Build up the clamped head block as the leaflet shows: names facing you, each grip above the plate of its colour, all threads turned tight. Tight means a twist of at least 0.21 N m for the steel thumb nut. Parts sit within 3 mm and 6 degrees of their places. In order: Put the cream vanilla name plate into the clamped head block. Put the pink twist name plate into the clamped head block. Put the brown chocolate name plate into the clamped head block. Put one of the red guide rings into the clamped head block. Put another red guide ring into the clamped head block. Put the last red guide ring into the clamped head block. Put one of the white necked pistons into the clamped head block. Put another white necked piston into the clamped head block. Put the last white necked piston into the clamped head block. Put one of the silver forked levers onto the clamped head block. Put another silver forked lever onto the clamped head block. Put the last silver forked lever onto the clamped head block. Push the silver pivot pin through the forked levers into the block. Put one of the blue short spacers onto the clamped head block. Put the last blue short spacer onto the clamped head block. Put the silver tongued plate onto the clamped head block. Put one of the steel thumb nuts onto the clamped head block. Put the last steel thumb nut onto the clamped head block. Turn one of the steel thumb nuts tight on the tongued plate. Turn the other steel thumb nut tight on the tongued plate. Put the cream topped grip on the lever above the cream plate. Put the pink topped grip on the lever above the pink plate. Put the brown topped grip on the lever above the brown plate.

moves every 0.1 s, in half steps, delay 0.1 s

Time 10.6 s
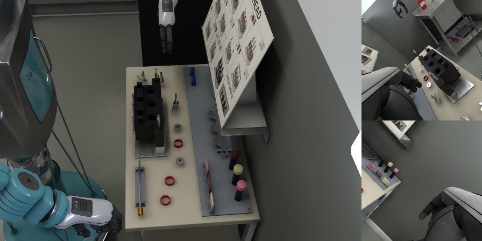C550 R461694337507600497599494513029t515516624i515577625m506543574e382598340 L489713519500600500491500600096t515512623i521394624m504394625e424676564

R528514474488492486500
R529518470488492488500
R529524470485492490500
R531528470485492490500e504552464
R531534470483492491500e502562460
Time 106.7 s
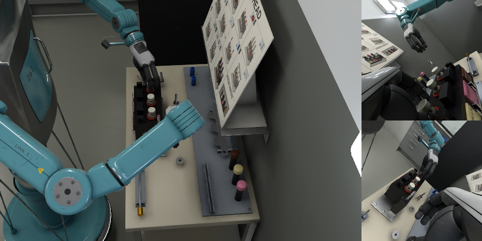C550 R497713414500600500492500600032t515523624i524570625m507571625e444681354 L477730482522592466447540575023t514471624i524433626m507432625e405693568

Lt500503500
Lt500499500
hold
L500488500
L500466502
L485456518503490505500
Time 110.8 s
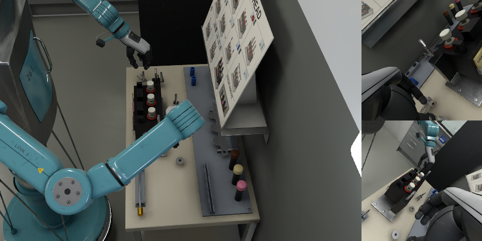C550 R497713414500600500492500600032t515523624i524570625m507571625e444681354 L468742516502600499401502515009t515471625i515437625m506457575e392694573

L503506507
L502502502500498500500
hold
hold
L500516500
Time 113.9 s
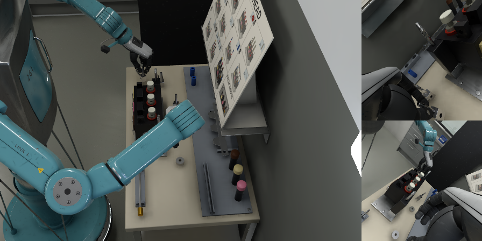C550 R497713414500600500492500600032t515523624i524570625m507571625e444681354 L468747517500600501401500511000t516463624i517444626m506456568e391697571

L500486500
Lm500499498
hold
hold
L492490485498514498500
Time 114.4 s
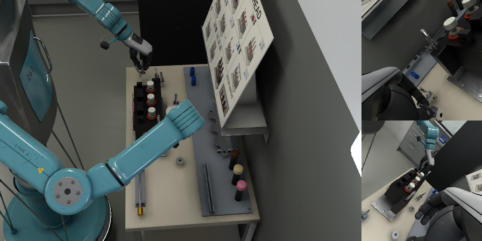C550 R497713414500600500492500600032t515523624i524570625m507571625e444681354 L468744517500600501401500511000t516463624i517444626m506456565e392696572

L485478469499532496500
L475464452499548494500
L469458440497558493500
L468454436497564493500
L468454436497566493500
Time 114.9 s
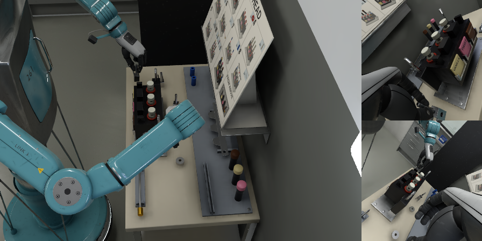C550 R497713414500600500492500600032t515523624i524570625m507571625e444681354 L463737506504600498412505547000t515463624i517444626m506455564e393692574

L466454434495566493500
L468454434495564493500
L474456431495566493500
L481462430495566493500
L489466427495566495500
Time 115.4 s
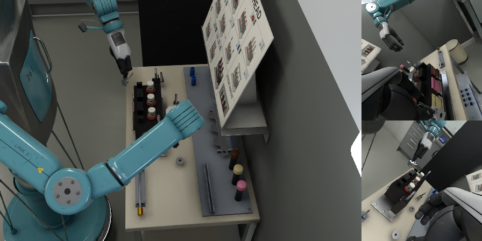C550 R497713414500600500492500600032t515523624i524570625m507571625e444681354 L455725488509599491455511589000t515463624i517444626m506455564e401688574

L495470426494566497500
L504476424492564497500
L510482421492564497500
L517484418492566497500
L521486418492564499500
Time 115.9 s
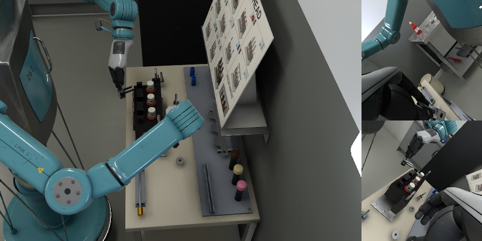C550 R497713414500600500492500600032t515523624i524570625m507571625e444681354 L456718467504598482514518597000t515463624i517444626m506455564e420691560

L522494425492560499500
L522502435492552497500
L518512460496530497500
L512520488
L506516501
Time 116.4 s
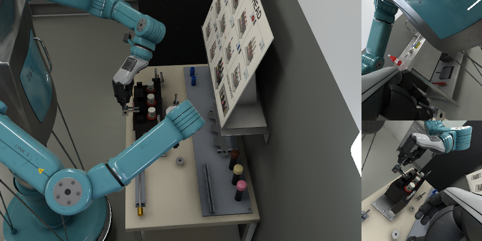C550 R497713414500600500492500600032t515523624i524570625m507571625e444681354 L461719451495597477553522582000t515463624i517444626m506455564e436690536

hold
hold
L500500500500500500500
hold
L500500502498502500500t501494499
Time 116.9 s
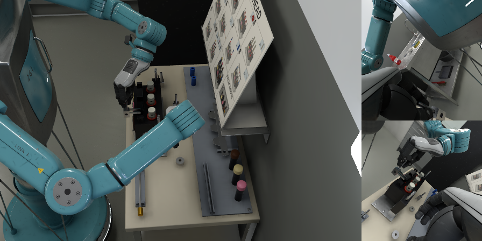C550 R497713414500600500492500600032t515523624i524570625m507571625e444681354 L461720452496597477552522582000t515463624i517444626m506455564e436691535

L502502502494504499500
L501506504490504500500
L501508504492502501500
L499508504
L499504504
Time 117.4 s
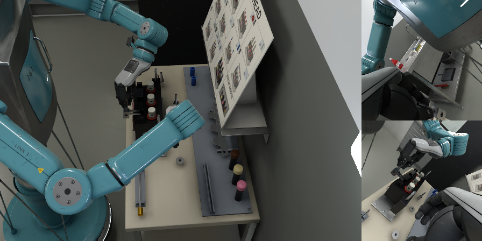C550 R497713414500600500492500600032t515523624i524570625m507571625e444681354 L461722452495596471554527579000t516462624i517444626m506455564e435693536

L499502504
L500502500506500501500
L501502496514502500500e516482490
L502502490520502501500
L502504488520502501500
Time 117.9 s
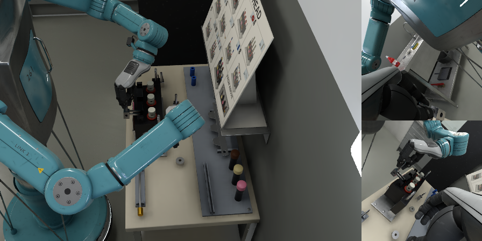C550 R497713414500600500492500600032t515523624i524570625m507571625e444681354 L461722452495597478555521581000t516463624i517444626m506455564e436692535

L501504492514500500500
hold
L500498500500500500500
hold
L502500500500500500500
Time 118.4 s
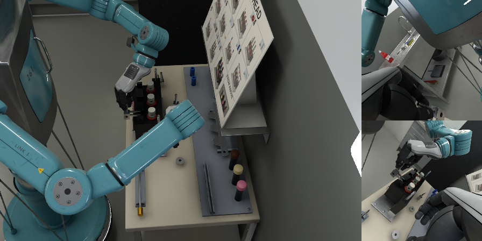C550 R497713414500600500492500600032t515523624i524570625m507571625e445681354 L461723451494599486555515582000t516462624i517444626m506455564e439689532

L508500499504498499500
L516500499509498497500
L522502499509498497500
L524502500
L520500501
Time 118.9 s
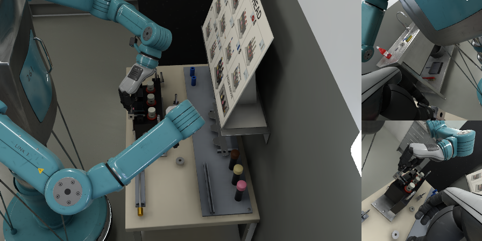C550 R497713414500600500492500600032t515523624i524570625m507571625e444681354 L465724451495599490554511583000t516463624i517444626m506455564e440687530

L514500500
L510500500
L510500500
hold
hold
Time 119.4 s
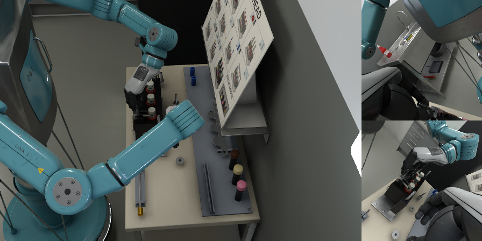C550 R497713414500600500492500600032t515523624i524570625m507571625e444681354 L469724451495599490554511583000t516463624i517444626m506455564e441686527

hold
L508500501500500498500
L514502502501498496500
L514504500501498494500
L510504502501500492500
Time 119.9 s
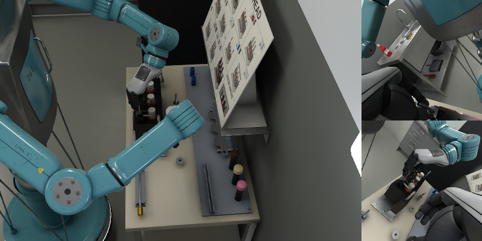C550 R497713414500600500492500600032t515523624i524570625m507571625e444681354 L471724452497600491554509584000t516463624i517444626m506455564e442685527

hold
L502500500
hold
hold
Lt501496499i500505498
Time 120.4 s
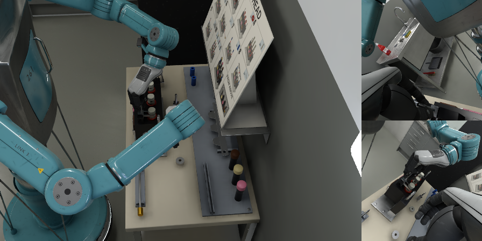C550 R497713414500600500492500600032t515523624i524570625m507571625e444681354 L472724452500600491554507584000t516462624i517444626m506455564e442685527

Lt500499500i500502500
Lt500501500i500499500
Lt500501500i500499500
Lt500502500i500498500
Lt500502500i500497500
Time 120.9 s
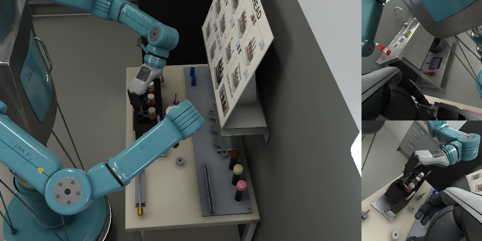C550 R497713414500600500492500600032t515523624i524570625m507571625e444681354 L472724452500600491554507584000t515464625i516442626m506455564e442685527

Lt500505500i499494500m500500502
Lt500506500i499494500m500502504
Lm500502505
Lm500501504
Lm500501504
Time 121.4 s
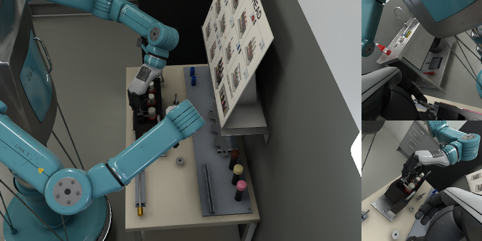C550 R497713414500600500492500600032t515523624i524570625m507571625e444681354 L472724452500600491554507584009t515470625i515436626m506457569e442685527

Lm500500502
L500496500m500500502
L500476500m500500502
L503454505500496500500m500500502
L514444527500484500500i500501499m500499502
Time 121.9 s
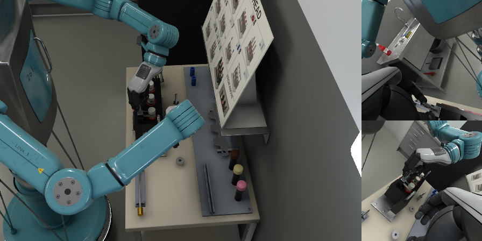C550 R497713414500600500492500600032t515523624i524570625m507571625e444681354 L472721452500600491554507584009t515471625i515435626m506458572e442684527

L528448551502468500500e495474556
L539462573502454500500m500499501
L545478586502444502500
L548490593502440502500
L546500594504438503500
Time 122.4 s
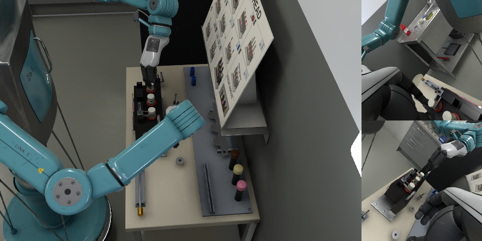C550 R497713414500600500492500600032t515523624i524570625m507571625e445681354 L481711469503600493519506598009t515471625i516436625m507457574e440679542

L536514593504436503500
L526528589502436502500
L515548585502436502500
L505562582502436502500
L498572577502438502500e437512553
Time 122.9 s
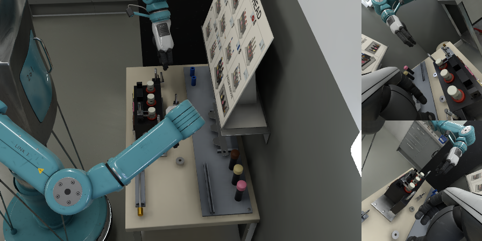C550 R497713414500600500492500600032t515523624i524570625m507571625e445681354 L488718493503600497460504592009t515471625i516436625m507457574e427681560

L493576572502440502500
L491578569502442502500
L491578567501444504500
L493564558502452502500
L493548543502464502500
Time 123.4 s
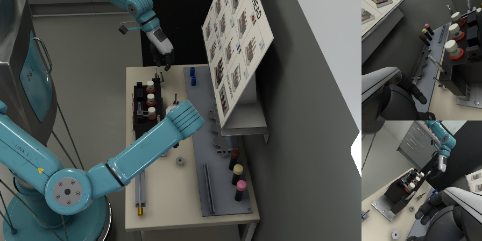C550 R497713414500600500492500600032t515523624i524570625m507571625e445681354 L486738512500600500419501558009t515471625i516436625m507457574e411685570

L496526524500480500500
hold
hold
hold
L498516500502500500500
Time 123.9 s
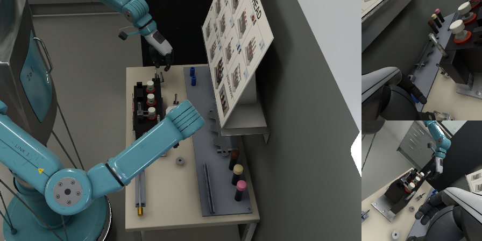C550 R497713414500600500492500600032t515523624i524570625m507571625e445681354 L486743517501600500412501548009t515471625i516436625m507457574e407687572

L496534499
L496540499
L498536498
L500532498
L500528500
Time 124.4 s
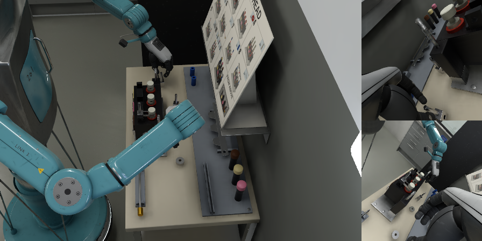C550 R497713414500600500492500600032t515523624i524570625m507571625e445681354 L485751516500600500412500548009t515471625i516436625m507457574e406690570

L498518500
hold
L500500500
hold
Lt500496499i500501500
Lt500494499i500504500
L502500500t500494500
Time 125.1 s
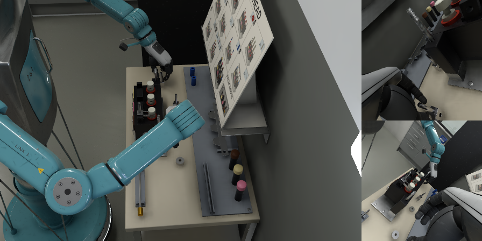C550 R497713414500600500492500600032t515523624i524570625m507571625e445681354 L485754516500600500412500548008t515469624i516436625m507457574e406692569

Li500504500
L500500500500500502500t499497500i500504500
Lt500496500i501504500
Lt500495500i501504500
Lt500497500i500504500
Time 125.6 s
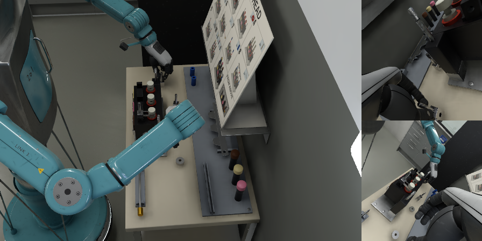C550 R497713414500600500492500600032t515523624i524570625m507571625e445681354 L485754516500600500412499548000t515463625i516442625m506457574e406692569

Lt500498499i500502499
Lt501494498i501506498m500500498
L500500500t501493497m500500497
L500492500t501492498i501506498
L500482500m500500497
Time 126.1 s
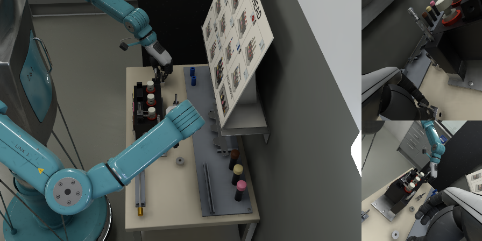C550 R497713414500600500492500600032t515523624i524570625m507571625e445681354 L485754516499600500412499548000t515462624i516443625m507457572e406692569

L500472500i501507498m500500497
L500466500m500500497
L500464500
L500466500m500500497
L500478500
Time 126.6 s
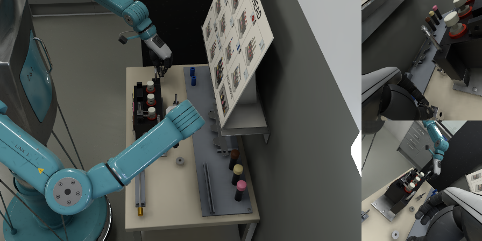C550 R497713414500600500492500600032t515523624i524570625m507571625e445681354 L485746516500600500412500548000t515462625i516443626m507456568e407689571

hold
Lm500499498
hold
L500496498500502500500
L490484488500514498500
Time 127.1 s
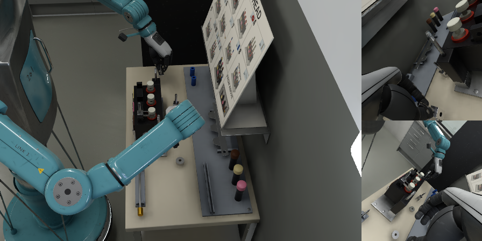C550 R497713414500600500492500600032t515523624i524570625m507571625e445681354 L485744516499600500412499548000t515462625i516443626m507455565e407688571

L477468478499530496500
L463450468497546495500
L454438458495556493500
L451434454495562493500
L451434452495564493500
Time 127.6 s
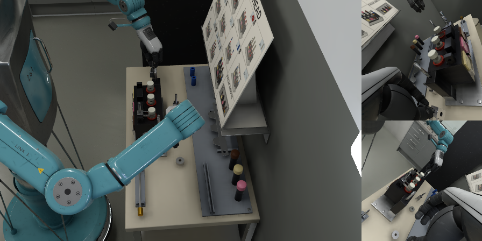C550 R497713414500600500492500600032t515523624i524570625m507571625e445681354 L477733508504600498435505576000t515462625i516443626m507455565e406683574

L451434452495564495500
L453438450495564495500
L459450441495564495500
L464462434494564497500
L469474424492564499500e560508455
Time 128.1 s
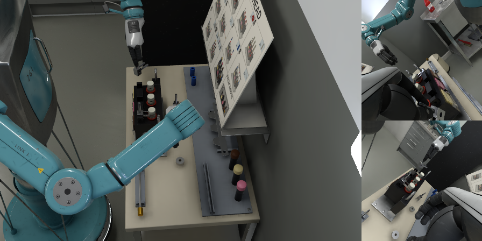C550 R497713414500600500492500600032t515523624i524570625m507571625e445681354 L465718494507599490489511599000t515462625i516443626m507455565e410680573

L477484417492562499500
L480492412492562499500
L483500412492560499500
L489512425494552499500
L497522445494542499500
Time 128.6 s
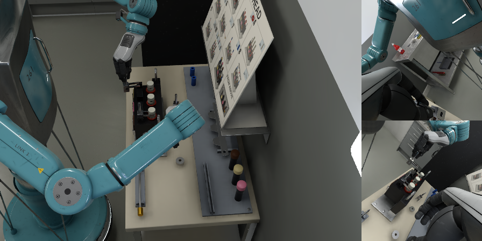C550 R497713414500600500492500600032t515523624i524570625m507571625e444681354 L459715471500598481544517588000t515462625i516443626m507455565e428684556

L502526472496524499500
L507524493
L506514501
hold
L502500500
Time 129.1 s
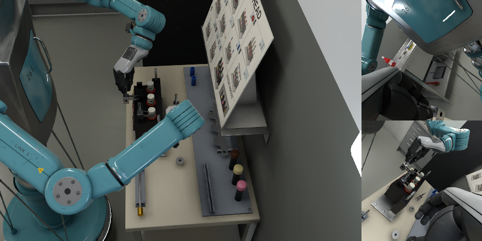C550 R497713414500600500492500600032t515523624i524570625m507571625e444681354 L460720466497598479557519580000t515462625i516443626m507455565e433687547

hold
L500500502
L499504504494498499500
L501506504490498498500
L501506504492498499500
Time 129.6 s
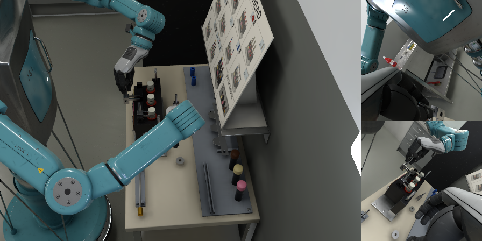C550 R497713414500600500492500600032t515523624i524570625m507571625e444681354 L460721466498597477556521580000t515462625i516443626m507455565e432688547

L502506502
L500504502
L499502504502500500500
L500502502508500499500
L501502496514502500500
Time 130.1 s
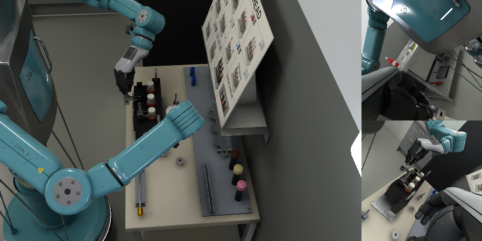C550 R497713414500600500492500600032t515523624i524570625m507571625e444681354 L460722467498597476555521581000t515462625i516443626m507455565e431689548

L502504490518502501500
L502504488520502501500
L499502492514500502500
hold
L500500500
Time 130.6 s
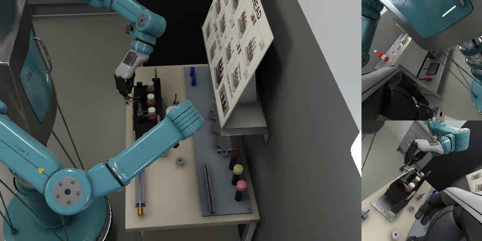C550 R497713414500600500492500600032t515523624i524570625m507571625e444681354 L460723466497599489556511582000t515462625i516443626m507455565e435686544

hold
hold
L509500497504500499500
L516502499508500499500
L522502499
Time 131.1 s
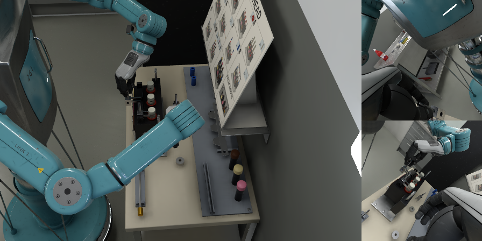C550 R497713414500600500492500600032t515523624i524570625m507571625e444681354 L461723466497600491556509582000t515462625i516443626m507455565e436686543

L526500502
L520500501
L514500500
L512500500
L510500500
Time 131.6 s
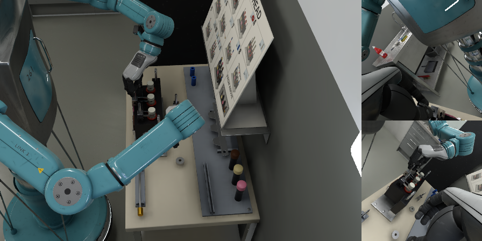C550 R497713414500600500492500600032t515523624i524570625m507571625e444681354 L467724466497600493556508583000t515462625i516443626m507455565e438684540

L506500501
hold
hold
L506500501502500498500
L514502500503502496500
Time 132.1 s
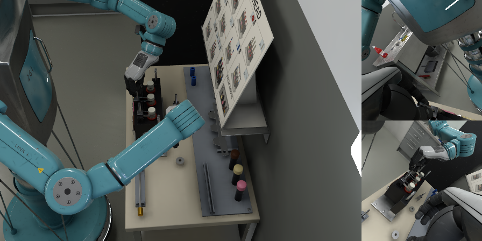C550 R497713414500600500492500600032t515523624i524570625m507571625e444681354 L468724466497600493556507583000t515462625i516443626m507455565e438684539

L514504500503502494500
L510504500501500492500
Le501492506
L502500500
hold
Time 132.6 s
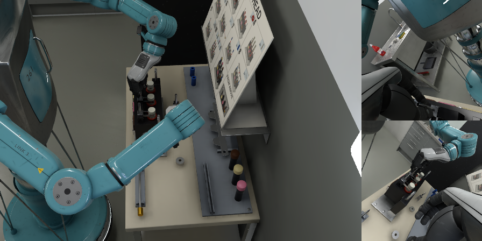C550 R497713414500600500492500600032t515523624i524570625m507571625e444681354 L471724466502600494557504582000t515462625i516443626m507455565e439683538

hold
Lt501495498i500505498
Lt500498500i500502500
Lt500501500i500499500
Lt500501500i500499500
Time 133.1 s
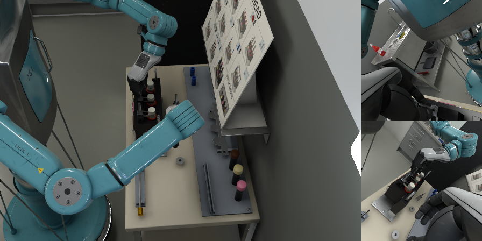C550 R497713414500600500492500600032t515523624i524570625m507571625e444681354 L471724466501600494557504582000t515463625i516442626m507455565e440682538

Lt500502500i500498500
Lt500502500i500497500
Lt500506500i499494500m500500502
Lt500507500i499494500m500499503
Lm500501507
Lt500503500i500499500
Lm500500503
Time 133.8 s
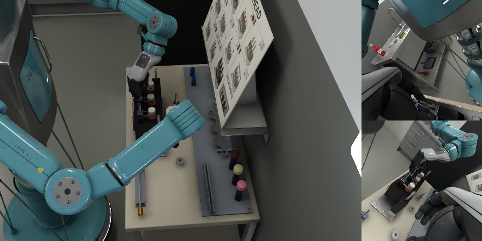C550 R497713414500600500492500600032t515523624i524570625m507571625e444681354 L471724466501600494557504582010t515470625i515436626m507455568e440682538

Lm499500502
L500496500m499500502
L500476500
L504456503500498500500m500500502
L525456508502482500500
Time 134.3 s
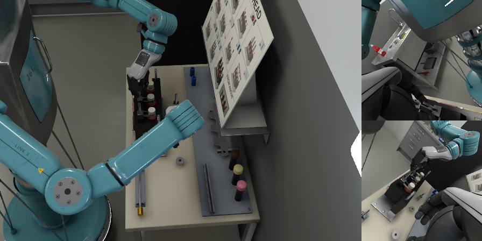C550 R497713414500600500492500600032t515523624i524570625m507571625e444681354 L471721466502600494557504582010t515471625i516436626m506456573e440681539

L550472518502466500500
L561510538502452500500
L558548554504444503500
L555568559504440503500
L556570557502440500500
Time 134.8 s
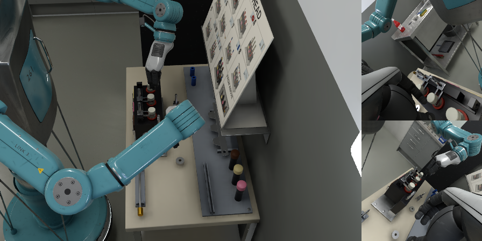C550 R497713414500600500492500600032t515523624i524570625m507571625e444681354 L484723475501600498521502598010t515471625i516436626m506456574e438680543

L556574553502440500500
L555576547502442502500e482520513
L547566538502450502500
L534548528502464500500
L518526513502480498500
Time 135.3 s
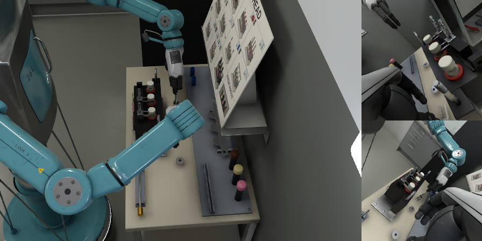C550 R497713414500600500492500600032t515523624i524570625m507571625e444681354 L497741488500600500471500596010t515471625i516436626m506456574e433686548

hold
L500502500
hold
L500502500
L498518498498498500500
L498534498498496500500
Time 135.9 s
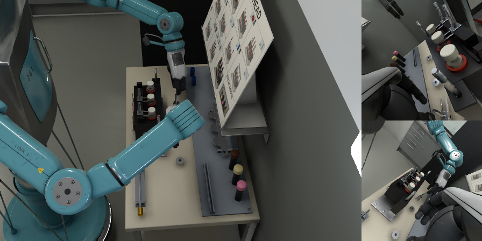C550 R497713414500600500492500600032t515523624i524570625m507571625e444681354 L499743489500600501466500594010t515471625i516436626m506456574e432687548

L498538500
L500534500
L500532500
L500530500
L500518498
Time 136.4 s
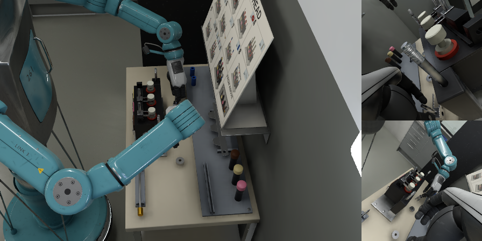C550 R497713414500600500492500600032t515523624i524570625m507571625e444681354 L499753489500600500464500593010t515471625i516436626m506456574e431691545

hold
hold
L500500502
hold
hold
Lt500493500i500506500
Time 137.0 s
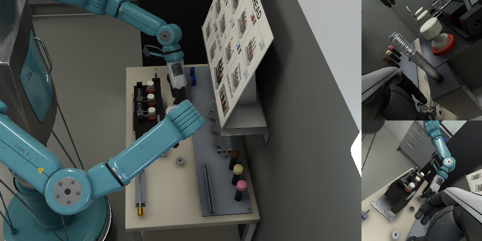C550 R497713414500600500492500600032t515523624i524570625m507571625e444681354 L499755489500600500464500593010t515471625i516436626m506456574e431692545

hold
Li500506500
Lt500494500i501507500
Lt500494500i501506500
Lt500494499i501506499
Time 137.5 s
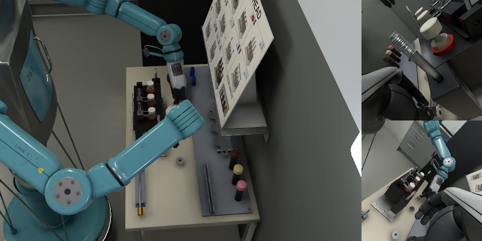C550 R497713414500600500492500600032t515523624i524570625m507571625e444681354 L499755489500600500464500593000t515464625i516443626m506456574e431692545

Li501506498
Lt501492497i501509497m500500497
L500496500
L500488500m500500497
L502476500m500500497
